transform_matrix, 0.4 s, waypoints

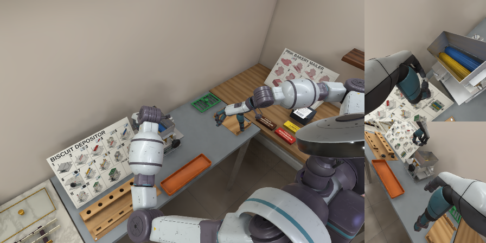R 506 -244 1085, 0 -1 -100, 87 49 0, 112, tips 21 -9 153, 33 121 156, 9 125 155. L 787 149 1058, 2 16 -99, -99 16 0, 6, tips 24 -38 134, 27 -73 135, 9 -56 79. Base. Camera 27 564 2052, 50 -47 -73, -66 -75 4
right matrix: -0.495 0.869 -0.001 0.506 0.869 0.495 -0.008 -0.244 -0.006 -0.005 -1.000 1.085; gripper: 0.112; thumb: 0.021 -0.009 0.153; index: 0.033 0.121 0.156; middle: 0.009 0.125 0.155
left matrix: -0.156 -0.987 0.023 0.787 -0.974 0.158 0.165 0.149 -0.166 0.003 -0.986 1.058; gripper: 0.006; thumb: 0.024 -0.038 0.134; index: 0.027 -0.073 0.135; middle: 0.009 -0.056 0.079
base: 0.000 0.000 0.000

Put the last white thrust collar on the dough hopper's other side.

right matrix: -0.495 0.869 -0.001 0.506 0.869 0.495 -0.006 -0.245 -0.005 -0.004 -1.000 1.086; gripper: 0.113; index: 0.034 0.126 0.154; middle: 0.009 0.126 0.155
left matrix: 0.000 -1.000 -0.002 0.808 -0.984 -0.001 0.176 0.121 -0.176 0.002 -0.984 1.035; gripper: 0.000; thumb: 0.025 -0.044 0.131; index: 0.028 -0.069 0.133
